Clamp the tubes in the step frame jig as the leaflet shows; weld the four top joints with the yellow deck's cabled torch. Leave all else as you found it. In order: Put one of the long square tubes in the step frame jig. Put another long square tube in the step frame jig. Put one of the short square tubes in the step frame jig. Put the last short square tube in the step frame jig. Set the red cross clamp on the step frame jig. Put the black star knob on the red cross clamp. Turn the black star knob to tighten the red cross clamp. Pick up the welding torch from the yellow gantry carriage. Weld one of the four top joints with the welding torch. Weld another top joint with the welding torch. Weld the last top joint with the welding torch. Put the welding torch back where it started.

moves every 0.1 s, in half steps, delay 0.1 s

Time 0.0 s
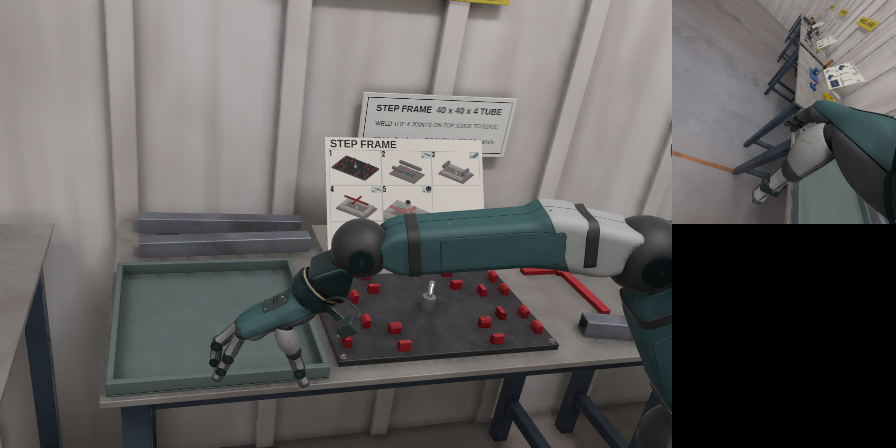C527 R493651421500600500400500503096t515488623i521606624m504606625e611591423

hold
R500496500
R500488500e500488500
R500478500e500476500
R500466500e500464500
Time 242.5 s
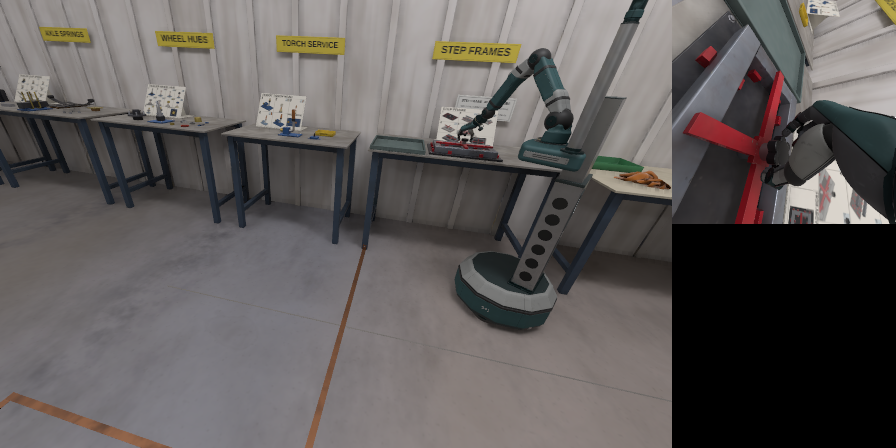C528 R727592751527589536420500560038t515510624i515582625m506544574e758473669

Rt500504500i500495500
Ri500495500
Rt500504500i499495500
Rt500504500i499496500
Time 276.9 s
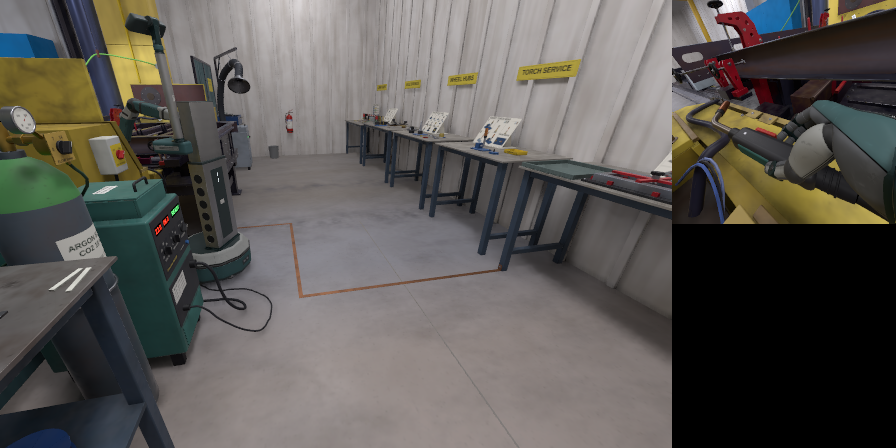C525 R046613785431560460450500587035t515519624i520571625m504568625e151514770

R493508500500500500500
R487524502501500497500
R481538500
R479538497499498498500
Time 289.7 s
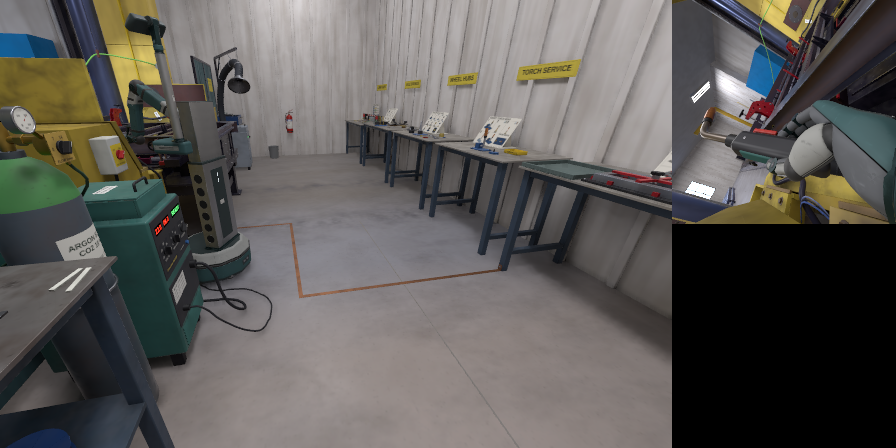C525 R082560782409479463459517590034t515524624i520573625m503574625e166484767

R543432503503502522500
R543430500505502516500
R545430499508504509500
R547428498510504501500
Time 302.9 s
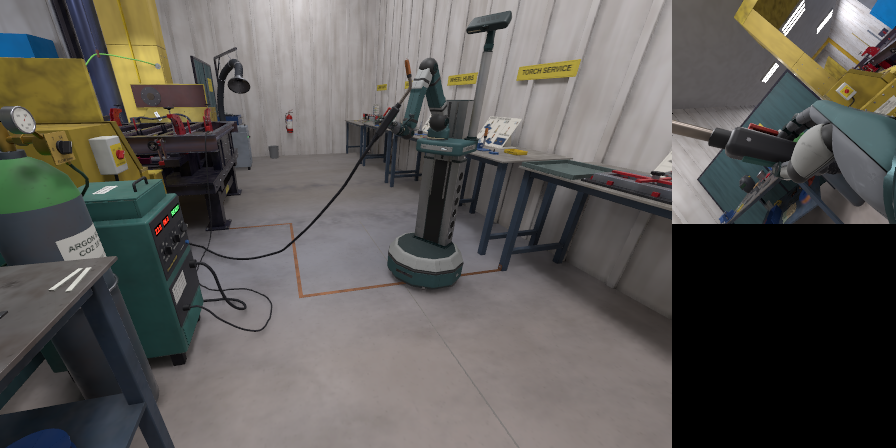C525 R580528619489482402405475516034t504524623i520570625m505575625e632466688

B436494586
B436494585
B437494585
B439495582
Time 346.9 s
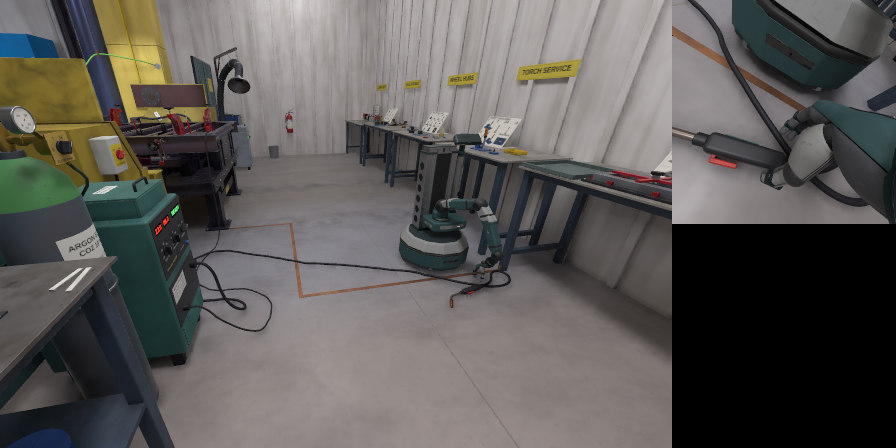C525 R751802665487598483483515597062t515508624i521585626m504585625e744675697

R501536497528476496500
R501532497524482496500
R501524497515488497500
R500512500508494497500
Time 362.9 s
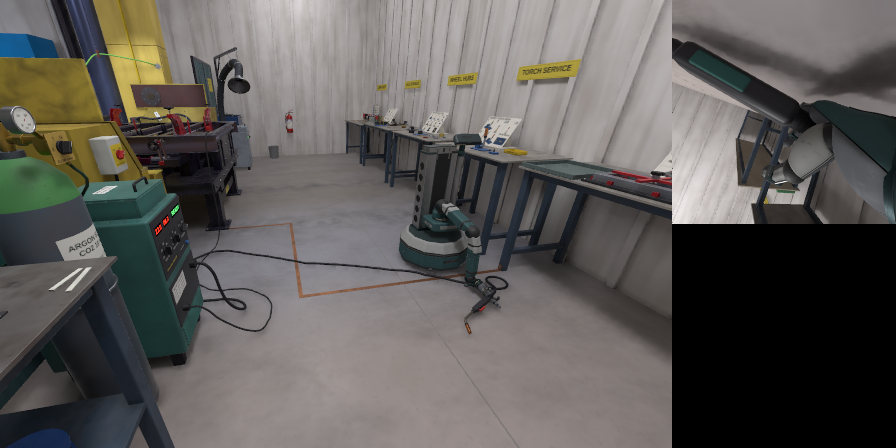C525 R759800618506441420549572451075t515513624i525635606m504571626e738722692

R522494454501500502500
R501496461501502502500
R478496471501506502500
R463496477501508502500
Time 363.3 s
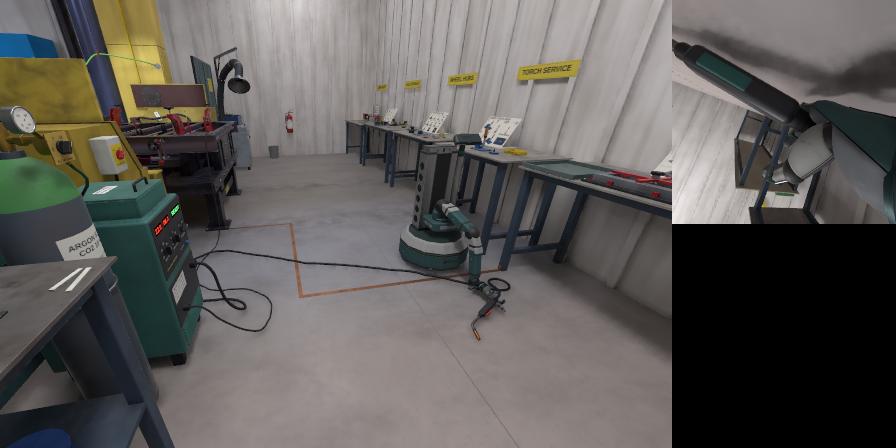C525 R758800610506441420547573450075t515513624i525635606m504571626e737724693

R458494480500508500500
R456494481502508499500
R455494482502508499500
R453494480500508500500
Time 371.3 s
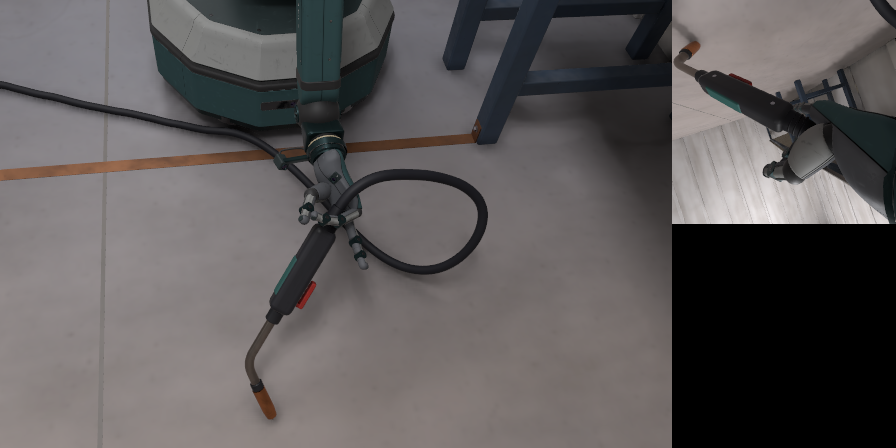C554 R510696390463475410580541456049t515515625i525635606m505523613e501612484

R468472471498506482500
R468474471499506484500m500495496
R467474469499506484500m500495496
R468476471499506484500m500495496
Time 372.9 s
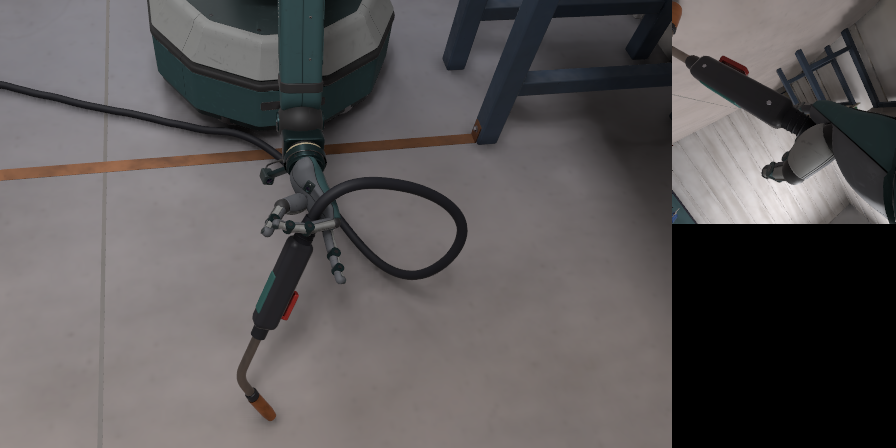C554 R502688378455478413582527450048t516514625i525635606m505518612e497611483

R554506490506492520500m500500501
R555506489506490523500
R557508488506490523500
R555510489507490522500m500500499
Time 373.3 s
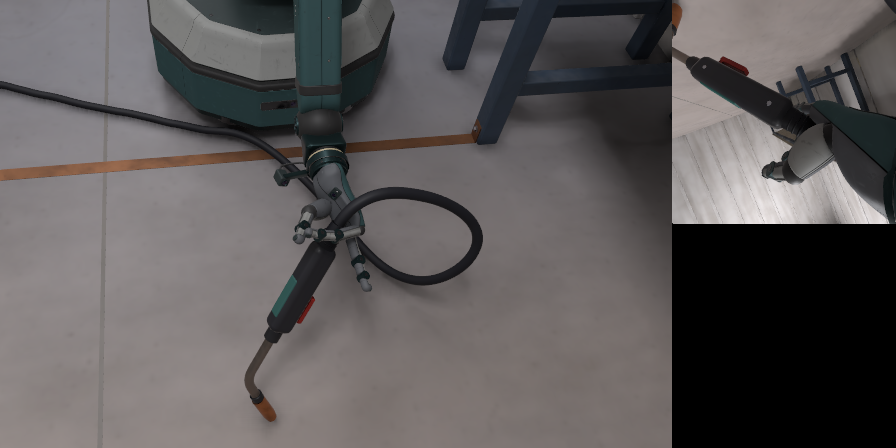C554 R513689376464475410580541456048t516514625i525635606m505520615e502612484

R556512486509490520500m500500499
R556512486509490520500m500501501
R556512486512490521500m500500501
R555512484512490521500
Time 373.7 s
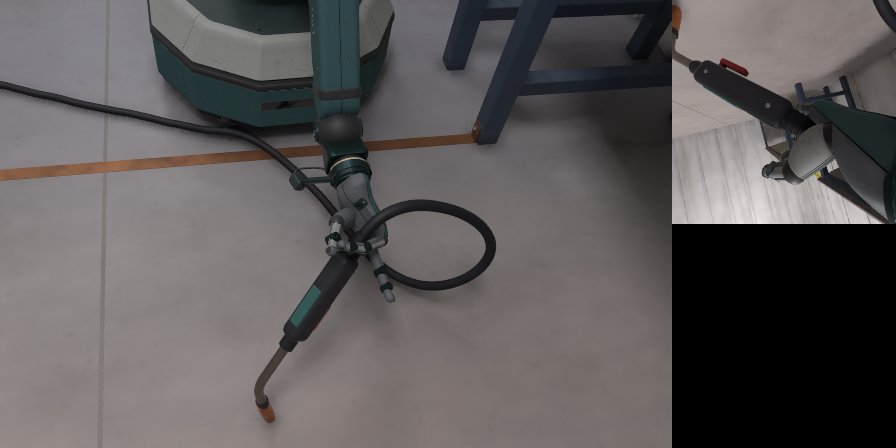C554 R524692373474476407575556464048t516514625i525635606m505520615e506614484

R556510483511490519500
R556512483512490518500
R552510484512490518500
R547508487511490517500m500501501
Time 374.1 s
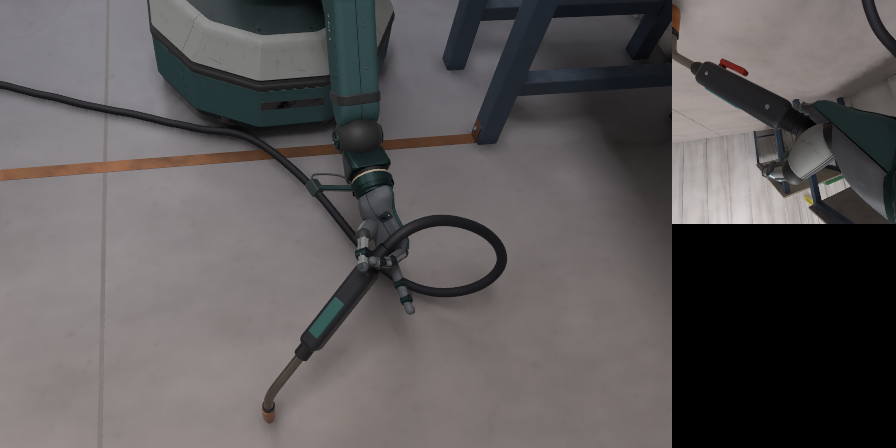C554 R535695369483479404568568473048t516514625i525635606m505520615e509617483

R534504494508494512500
hold
R510496500
R507494500503500498500
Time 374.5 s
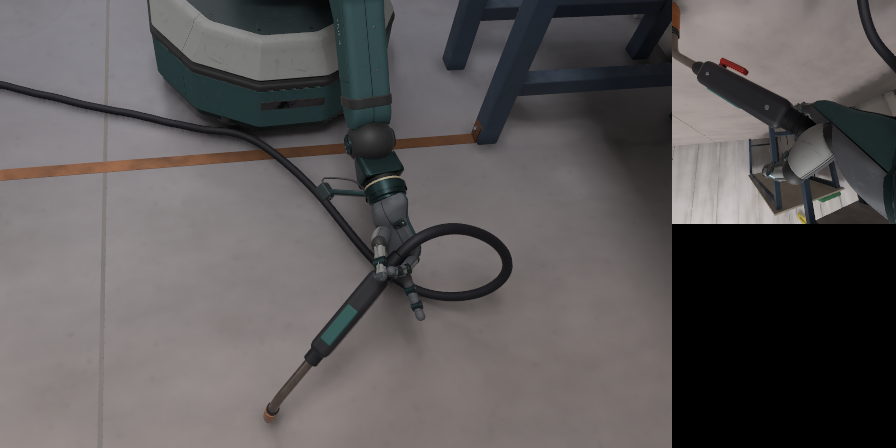C554 R538696368487480403565572477049t516515625i525635606m505521616e511618483

Rm500500501
R504496502
Rt500505500m500504504
Rt499501500m500513509
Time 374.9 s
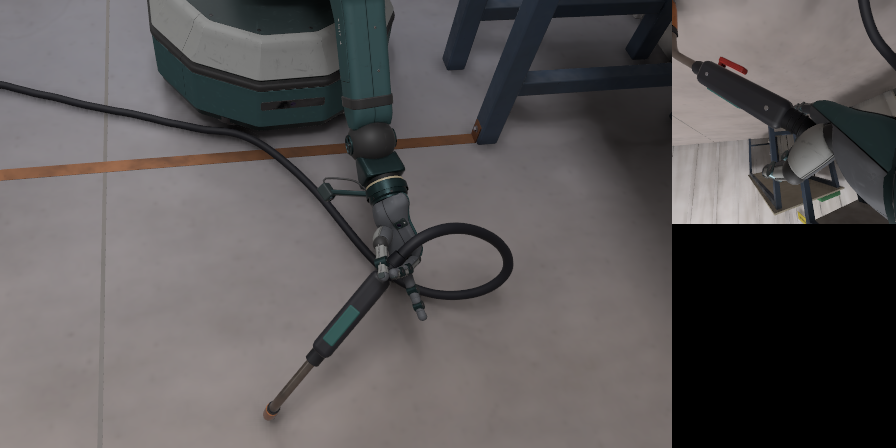C554 R539696368487480403566572477049t516517625i525635606m505525620e511618483

Rm500507503
Rm500507503
Rm500507503
Rt500499500m500507503
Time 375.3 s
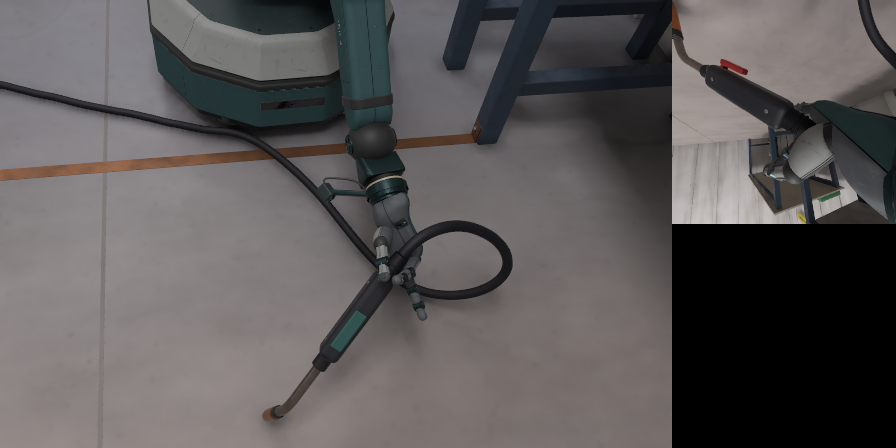C554 R539696368487480403566572477055t515516625i525635606m505535625e511618483

Rm500507502
Rm499507502
Rm499507502
Rm499507501
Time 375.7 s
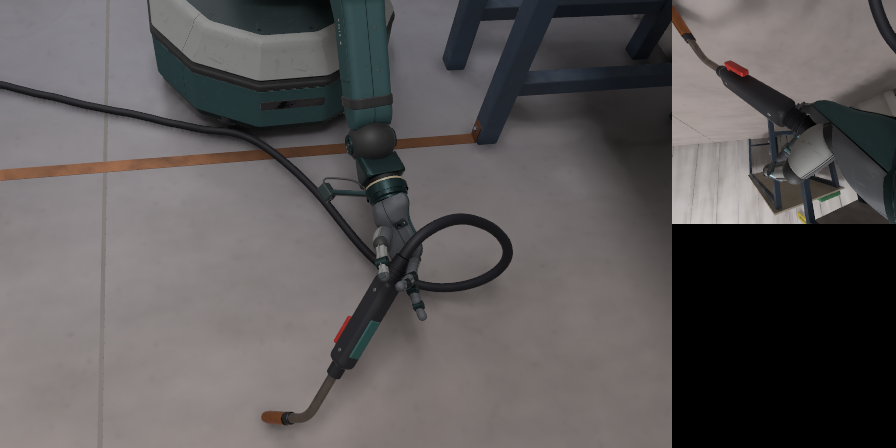C554 R539696368487480403566572477060t515515625i525635606m504544628e511618483

Rm500507501
Rt500501500m500508501
Rm500508501
Rm500508501
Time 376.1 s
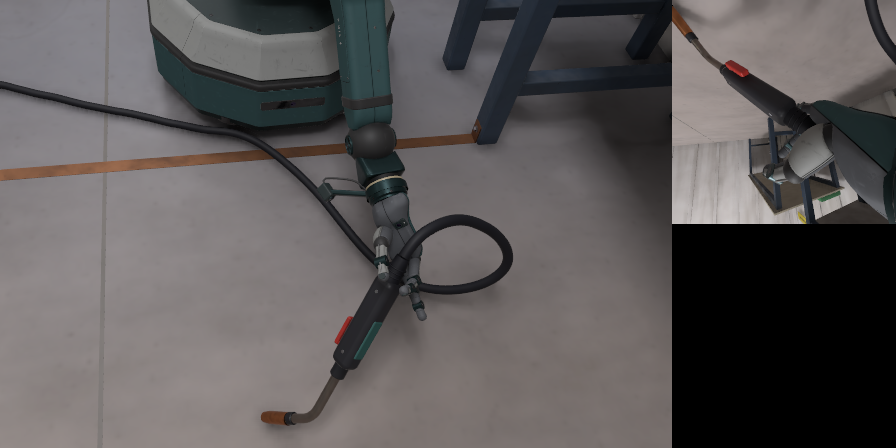C554 R539696368487480403566572477064t515516625i525635606m504553629e511618483

Rm500508500
hold
Rm500502499
Rm500498498
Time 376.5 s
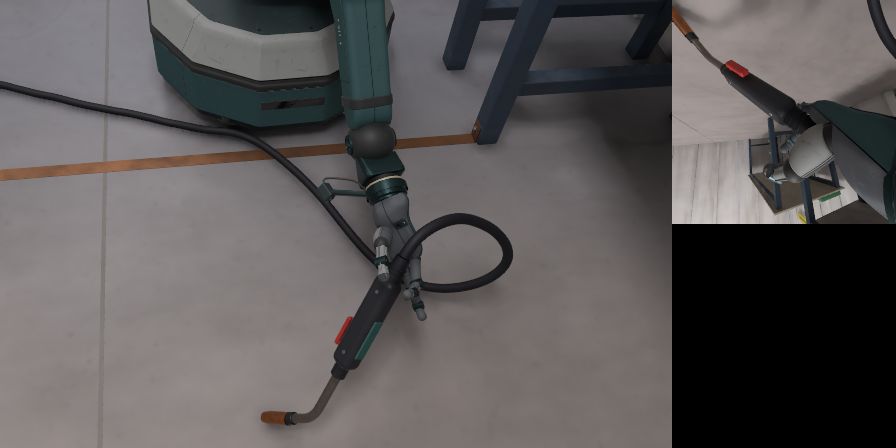C554 R539696368487480403566572477067t515516625i525635606m504561629e511618483

R498496504501500497500m500497497
R483490507495504493500m500497497
R468486510489506488500
R459484514485508481500
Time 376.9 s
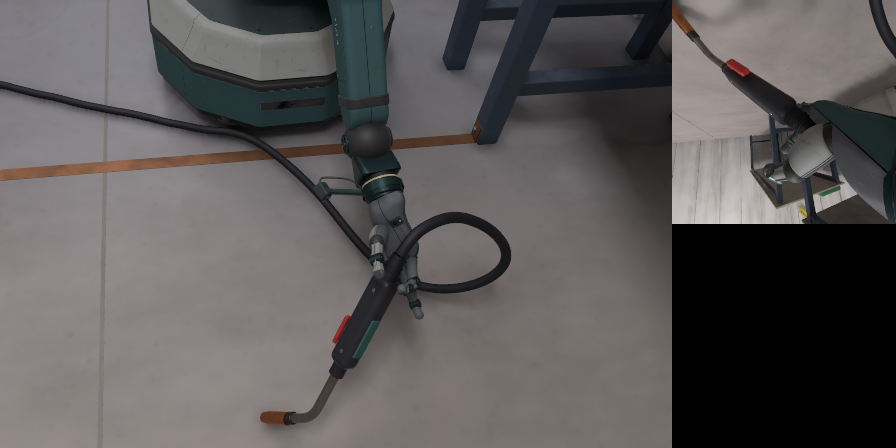C554 R535694369484476404568568472065t515516625i525635606m504557625e510618483

R454482517481508476500
R452480518480508475500
R450482519481508476500
R449484518484508477500
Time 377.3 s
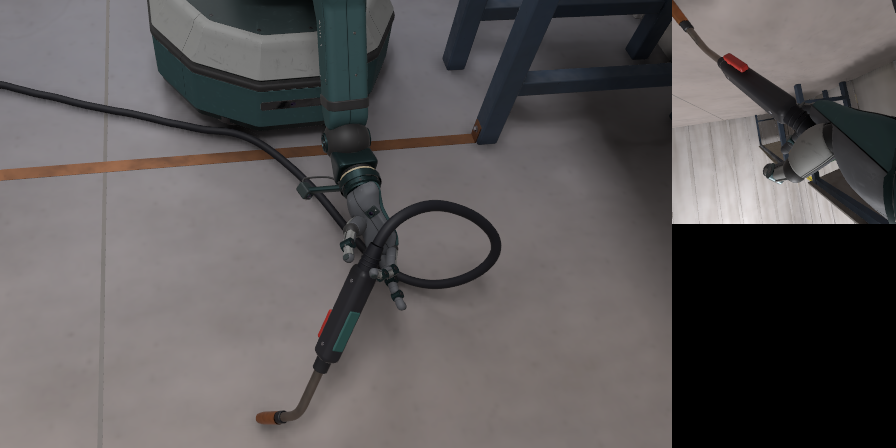C554 R524691373473467410576551459065t515516625i525635606m504557625e506618482

R447484514484508477500
R445486511487508477500
R445490511490506478500
R444494509493506478500
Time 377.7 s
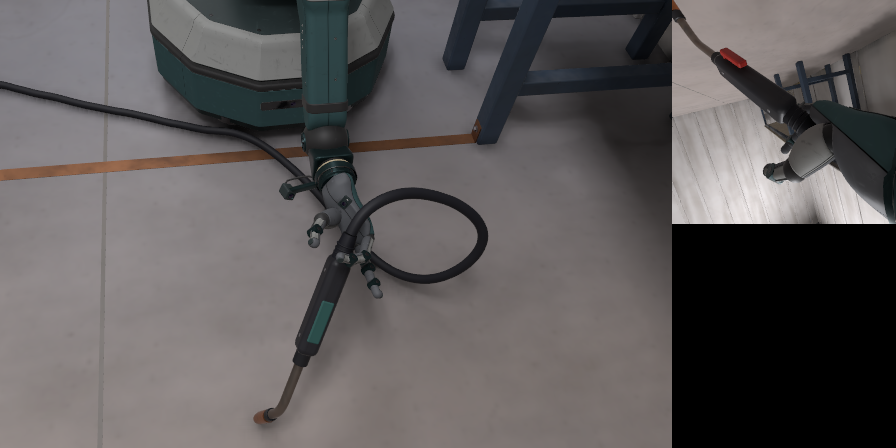C554 R512688376463463415580533450065t515516625i525635606m504557625e502619481

R442496508495506479500
R441498506498506479500
R442498503500506478500
R441500502500506478500
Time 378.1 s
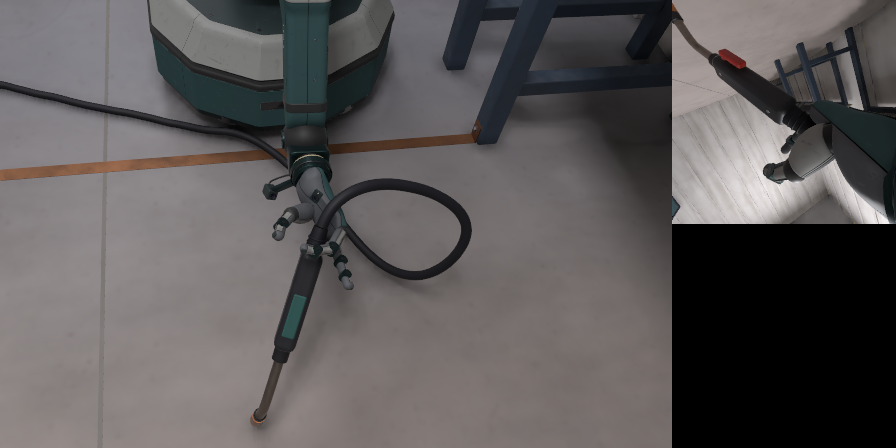C554 R498688378452468418582518445065t515516625i525635606m504557625e497618480

R440504500500506478500
R438506498500506478500
R440508497501506477500
R439508496503506479500
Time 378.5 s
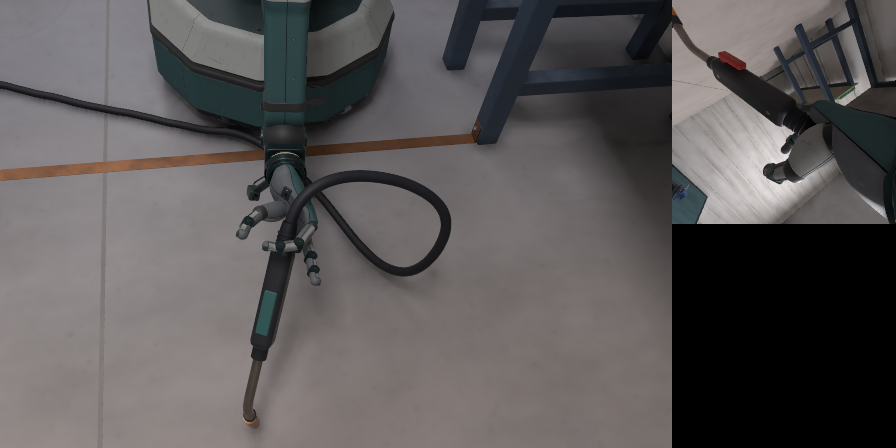C554 R487689378445475420581506442065t515516625i525635606m504557625e491619479

R441504495503506479500
R446504496503506479500
R459506497503504483500
R476506497502502492500
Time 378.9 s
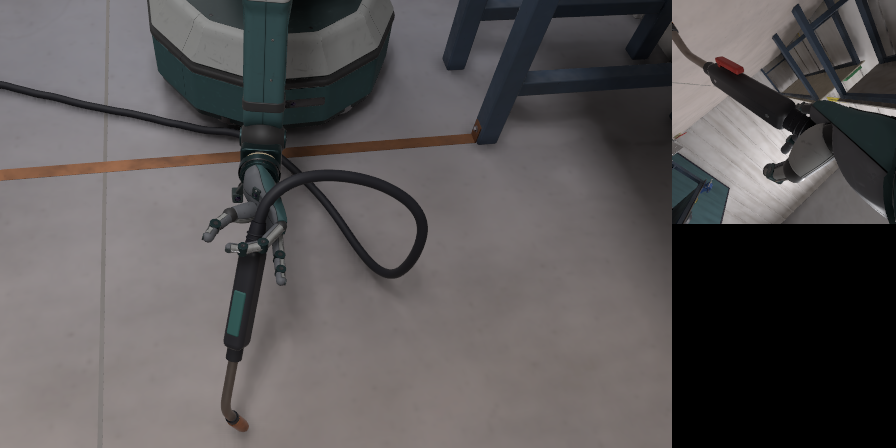C554 R476690377439484422579495439065t515516625i525635606m504557625e486619479

hold
hold
R499500498
hold
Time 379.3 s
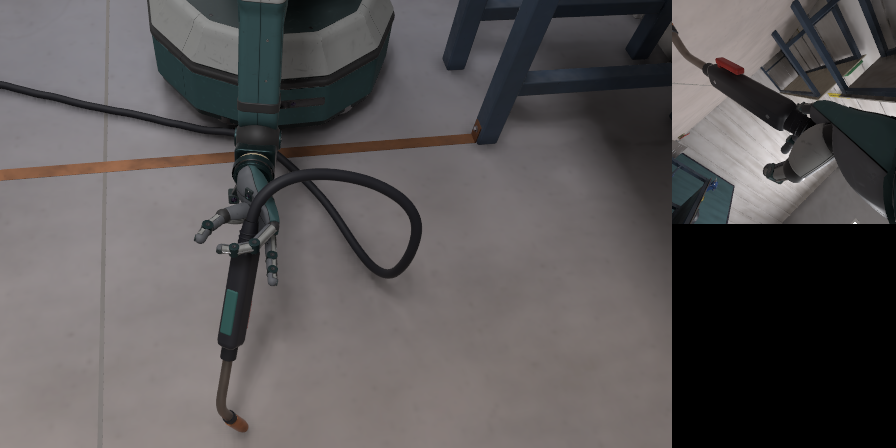C554 R476691377439484423579494439065t515516625i525635606m504557625e486619479

hold
hold
hold
Rt500499500m500496499
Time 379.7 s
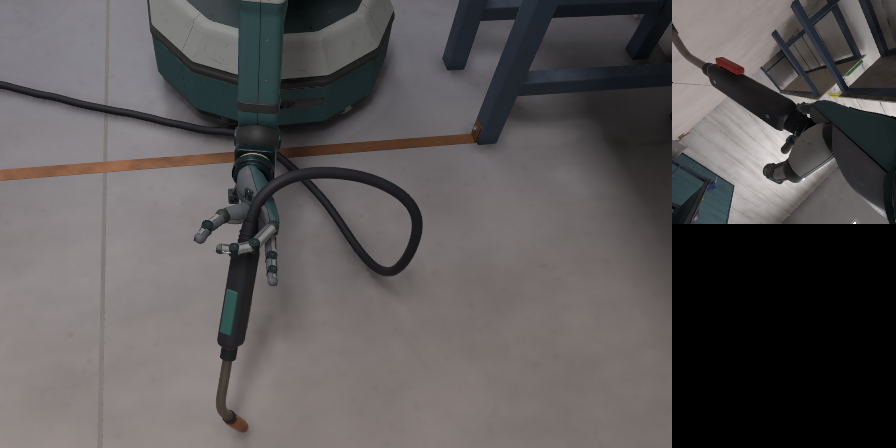C554 R476691377439484423579494439065t515516625i525635606m504557625e486619479

Rt501500500m501486493
Rt501500500m501487492
Rt500500499m500487492
Rt499500500m500488491
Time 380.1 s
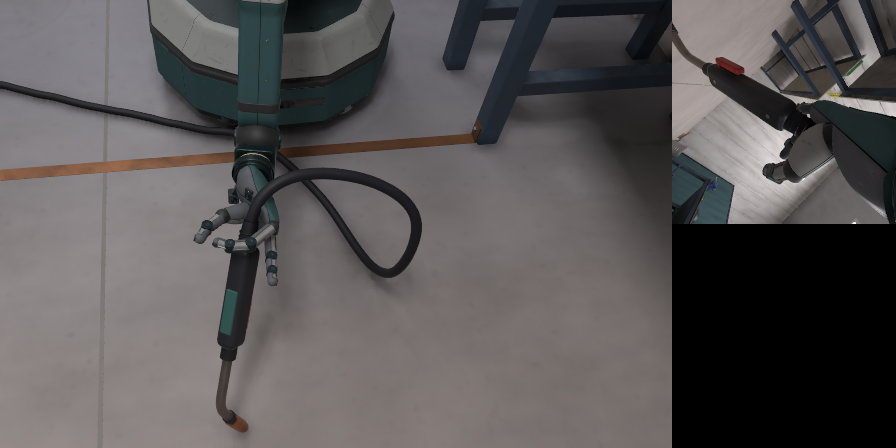C554 R476691377439484423579494439057t516516624i525635606m505540616e486619479

Rm500489490
Rm501489489
Rt501500500m500492491
Rt501500500m500495493
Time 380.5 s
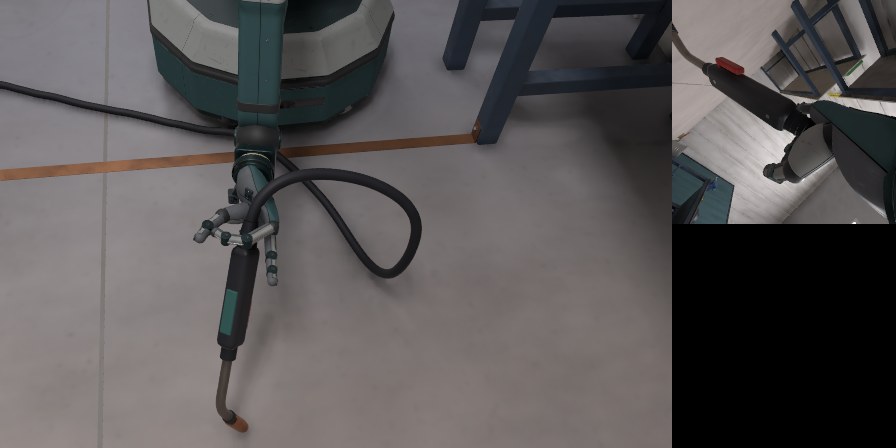C554 R476691377439484423579494439051t515516625i525635606m505528604e486619479

Rm500498495
Rm500499496
Rm500500496
Rm500506501
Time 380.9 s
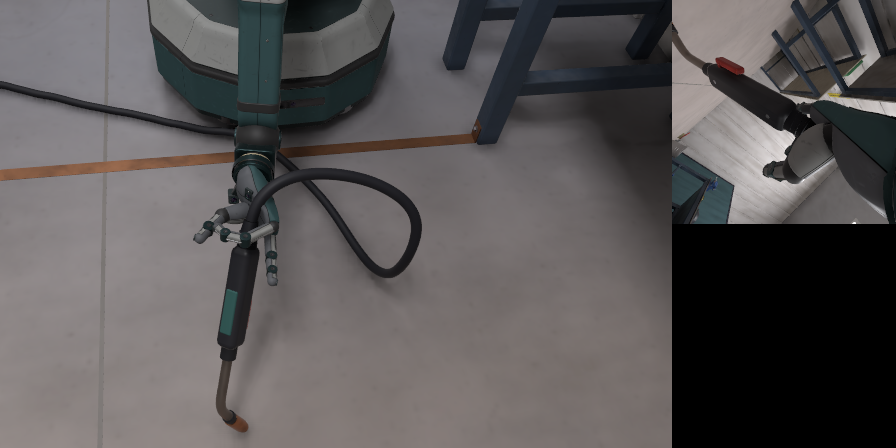C554 R476691377439484423579494439050t515516625i525635606m505526598e486619479

Rm500500496
Rm500499494
Rm500497492
Rm500499494
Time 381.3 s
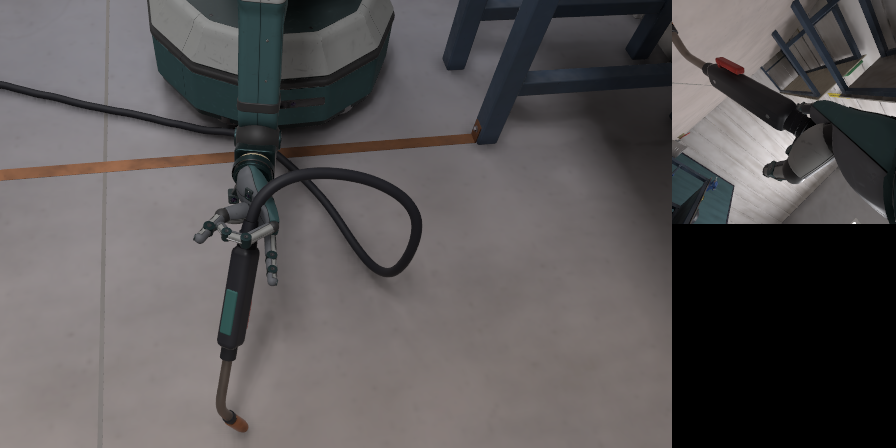C554 R476691377439484423579494439050t515516625i525635606m505526591e486619479

Rm500500495
Rm500501495
Rm500501496
Rm500501496
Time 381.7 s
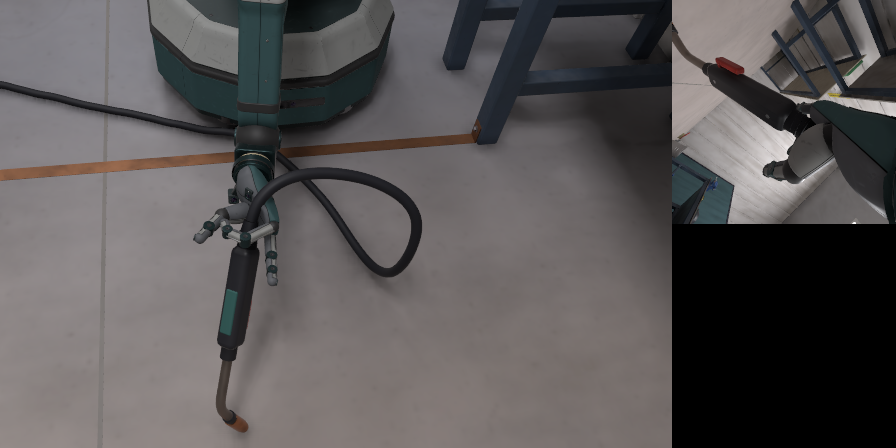C554 R476691377439484423579494439051t515516625i525635606m505527585e486619479

Rm500501496
Rm500501496
Rm500502496
Rm500502496
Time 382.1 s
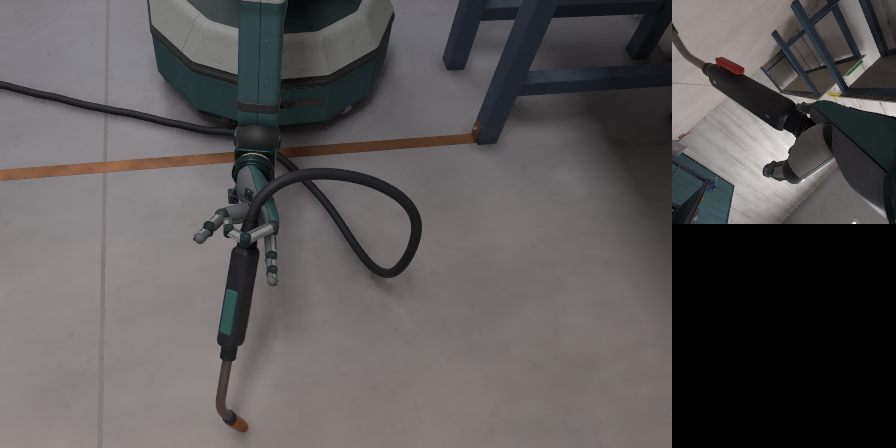C554 R476691377439484423579494439051t515516625i525635606m505529579e486619479

Ri499495504m500503497
Ri498490508m500502496
Ri497487509m500502496
Ri499486509m500502496
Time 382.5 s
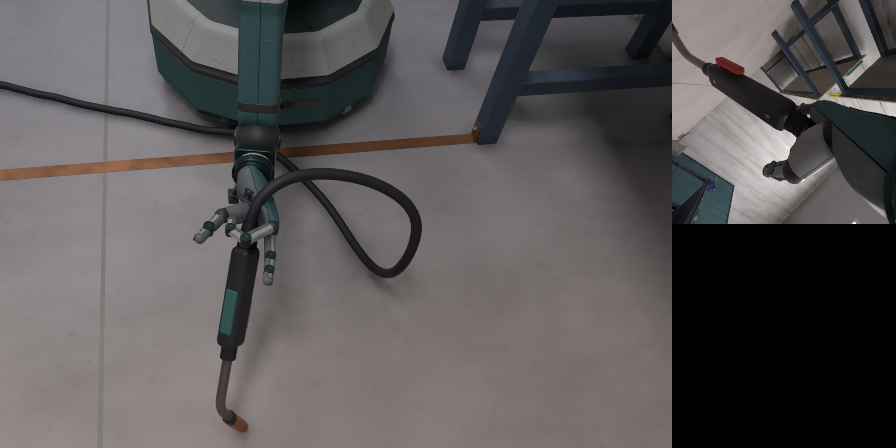C554 R476691377439484423579494439047t515516625i523623615m505532574e486619479

Ri501486508m500502496
Ri504485507m500502496
Ri504485506m500503496
Ri503484505m500503497
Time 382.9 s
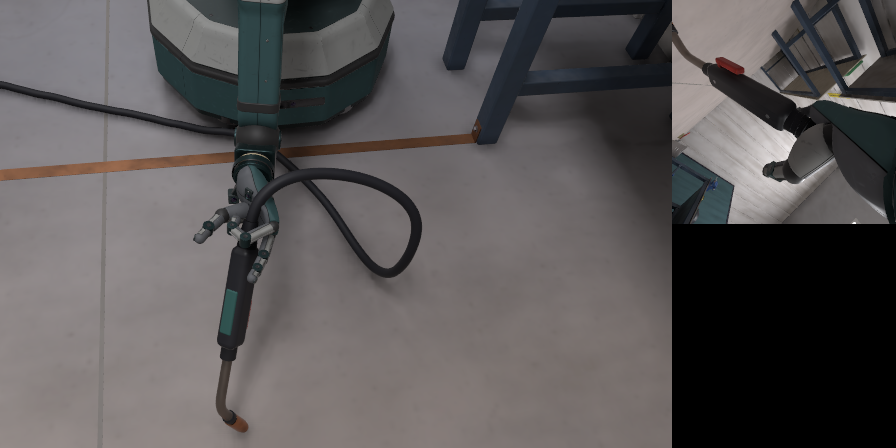C554 R476691377439484423579494439039t516516625i527604624m505535569e486619479

Ri501484504m500503497
Ri499484503m500503497
Ri498484502
Ri498484501m501503497
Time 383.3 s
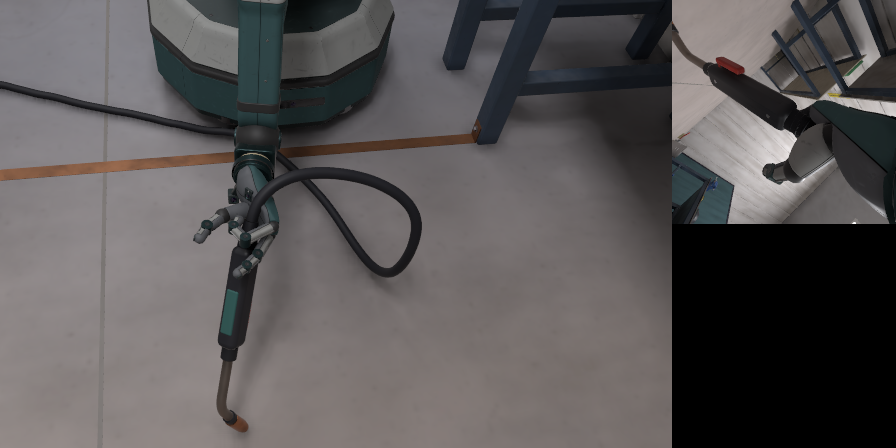C554 R476691377439484423579494439030t516515625i526583628m505537567e486619479

Ri498484500
Ri496505499m501502496
Ri496491499
Ri498485498m500502496
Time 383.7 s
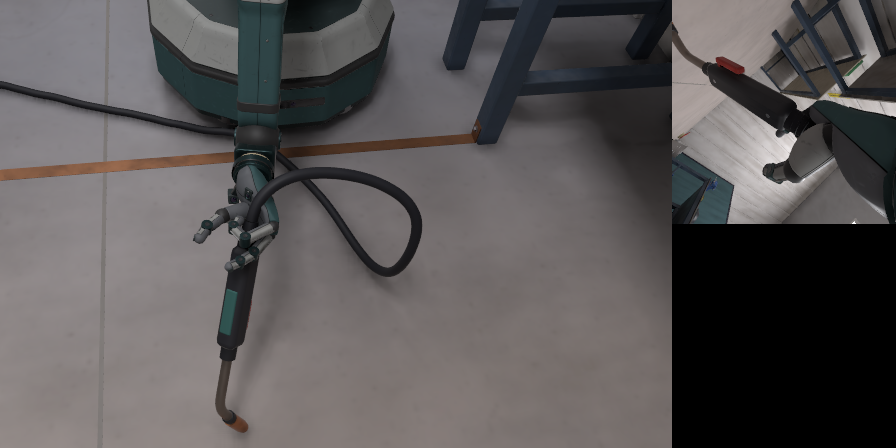C554 R476690377439484423579495439027t516516625i522578628m506537567e486619479

Ri500484498m499503496
Ri500485497
Ri500485496m498503498
Ri500485495m499504498
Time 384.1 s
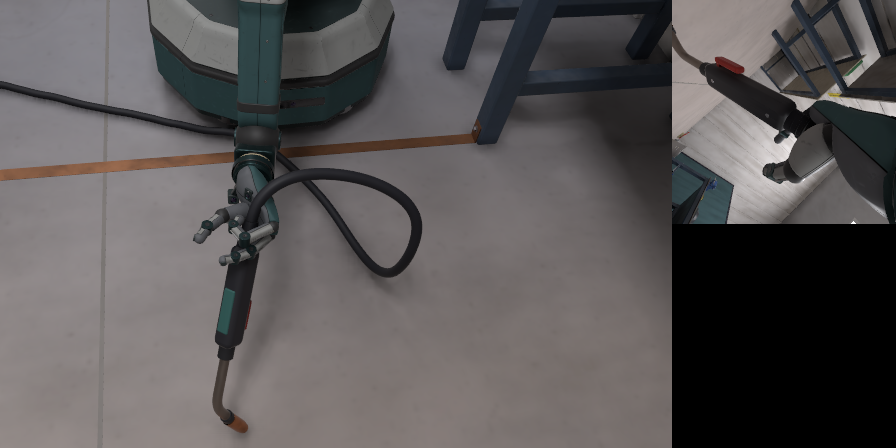C554 R476691377439483423579494439018t516516625i522560626m505536566e486620479

Ri500485494m499504499
Ri498486494m501504500
Ri497487493m502504499
Ri497490494
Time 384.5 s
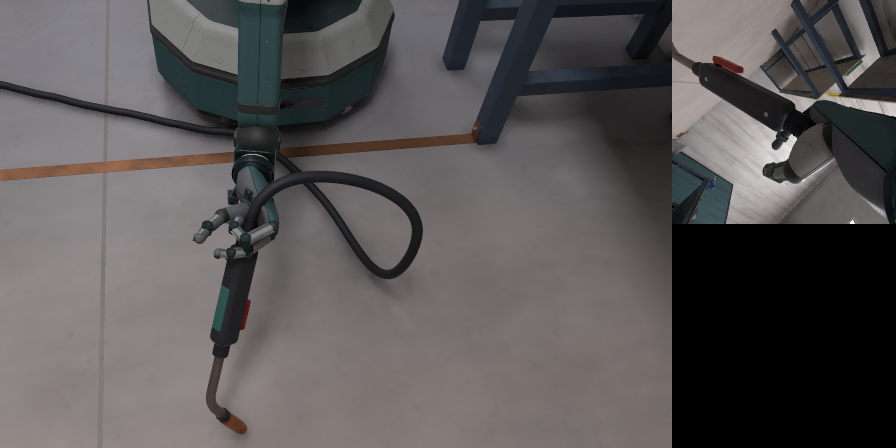C554 R476691377439483423579494439011t516516625i521546620m505538567e486620479

hold
hold
Ri500495497m500502495
Ri500497497m499501494
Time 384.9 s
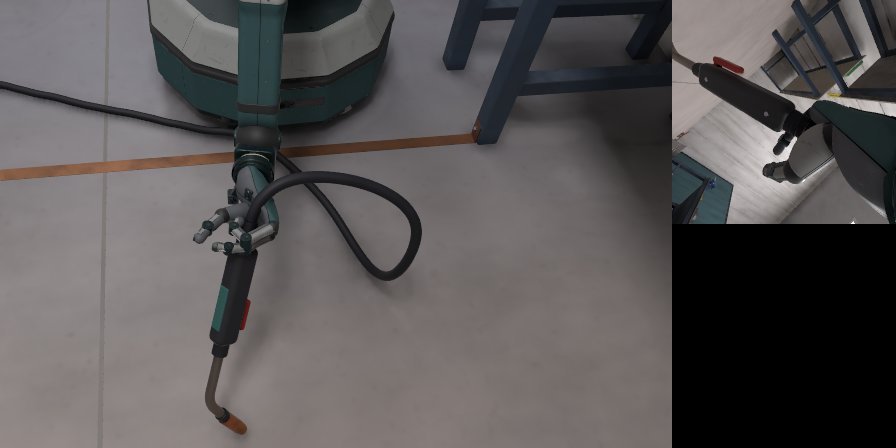C554 R475691377439483423579495439008t516516625i520540616m506538567e486620479

Ri500498497m499501493
Ri500499498m500501493
hold
Rm501502496
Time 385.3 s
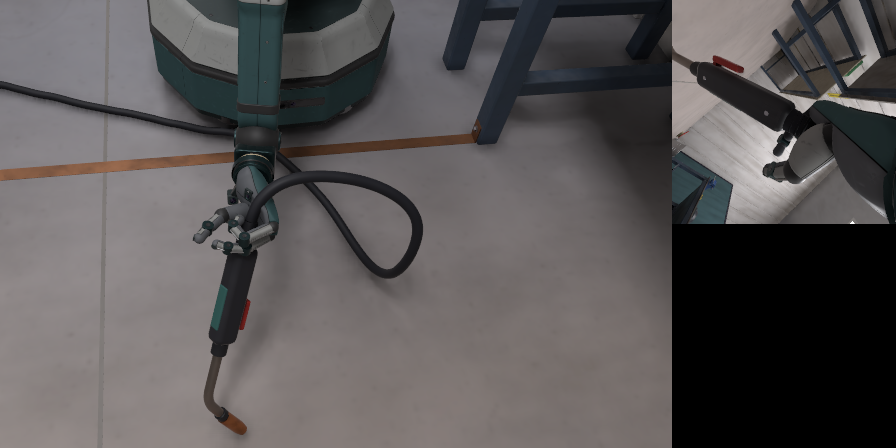C554 R475691377439483423579495439007t516516625i520538613m505537565e486620479

Rm502503497
Rm502504498
hold
hold
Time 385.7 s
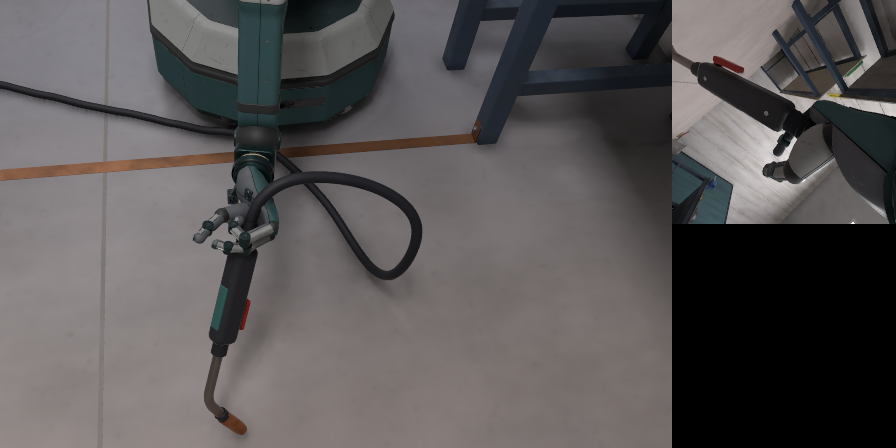C554 R475690377439483423579495439007t516516625i520538613m506537567e486620479

hold
Ri500497496m498503497
hold
Rm498503497
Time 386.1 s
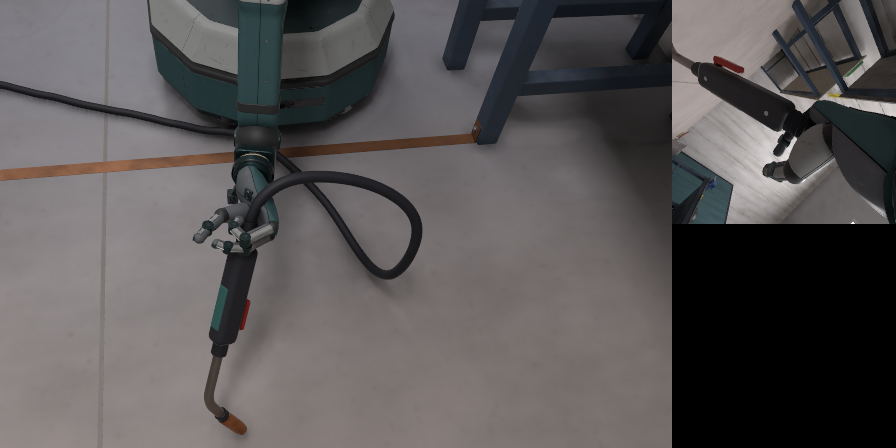C554 R475691377439483423579495439006t516516625i520536610m505538567e486620479

Rm499502496
Rm501502495
Rm502502495
Rm503502495
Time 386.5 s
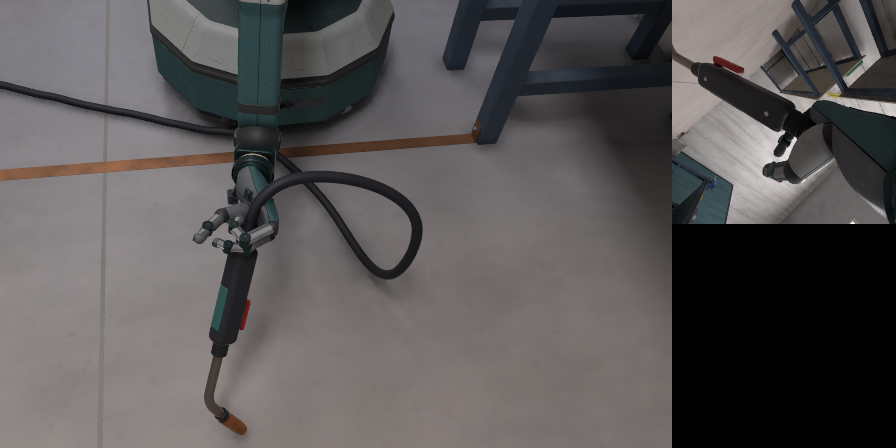C554 R475691377439483423579495439006t516516625i520536610m505537566e486620479

hold
hold
Rt499500500i499497496m499504498
Rm498504499
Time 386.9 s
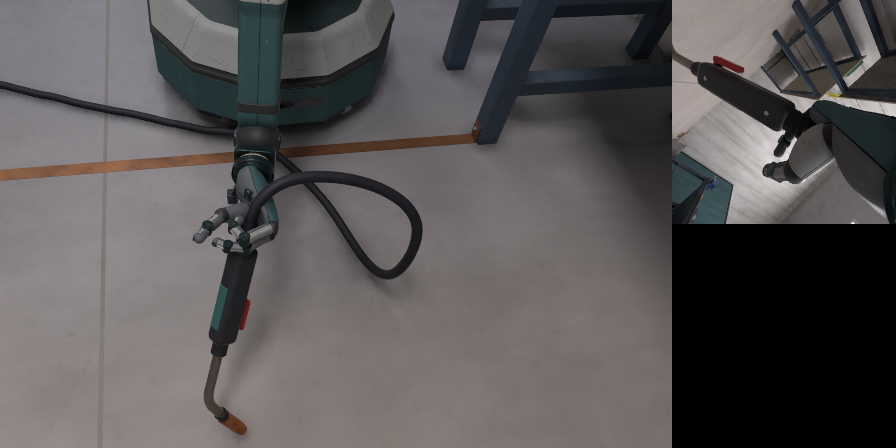C554 R475691377439483423579495439006t515516625i520535608m506537566e486620479

hold
hold
Ri500499498m501503497
Rm502502496
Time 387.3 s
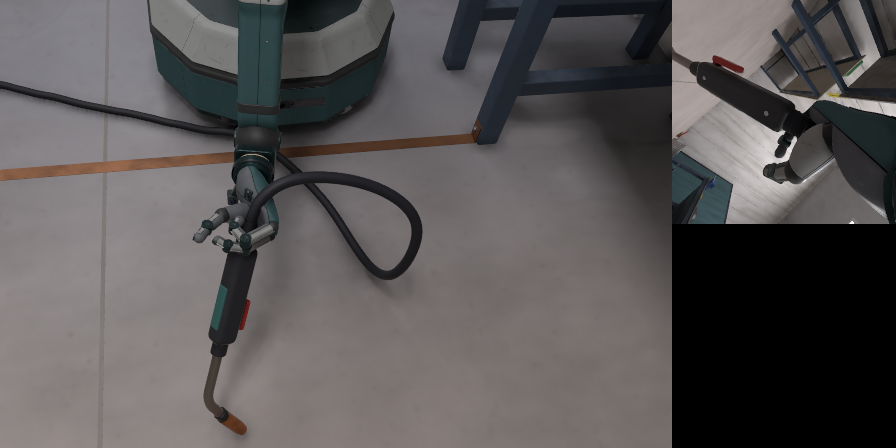C554 R475690377439483423579494439006t515515625i519534606m505539567e486620479

Rm503502495
hold
Rt495501499m500503496
Rm499503496
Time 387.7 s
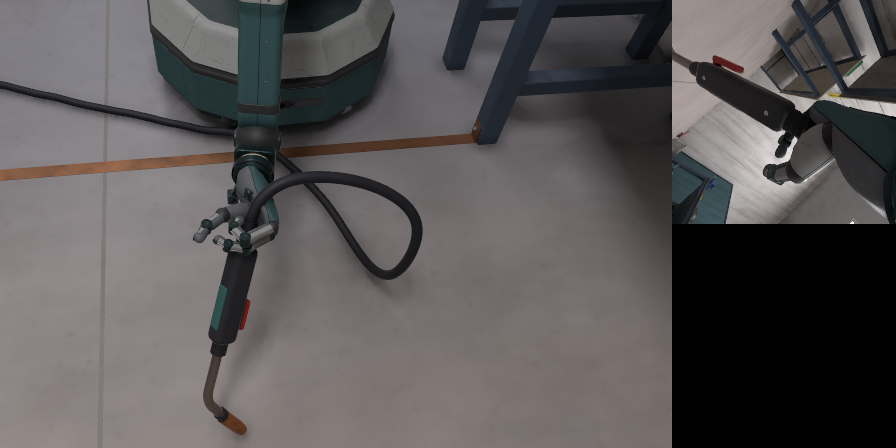C554 R475690377439483423579495439005t513516624i520534605m506538566e486620479

Rm498503496
hold
R500500500t499500500
R491492504505502504500m501502495
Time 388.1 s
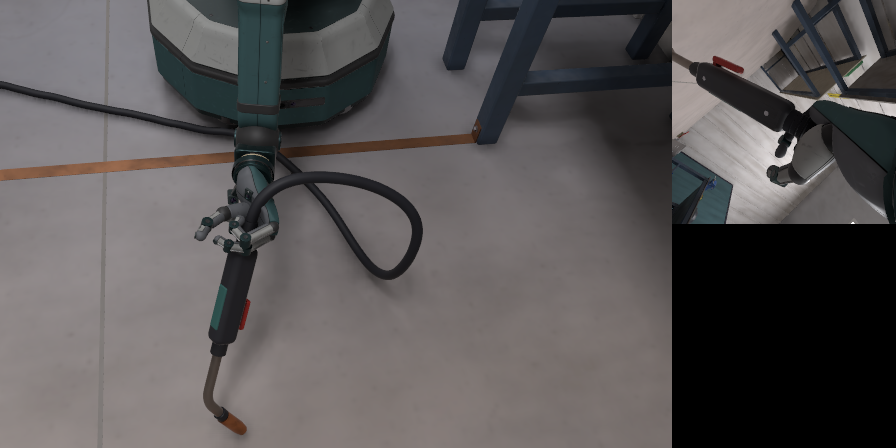C554 R476691377439483423579495439005t510516624i520534605m504538566e486620479

R482482510508504509500
R476468514512506514500
R474462518517506515500t495501500i500499499m501503498
R472458519519506514500i500499498
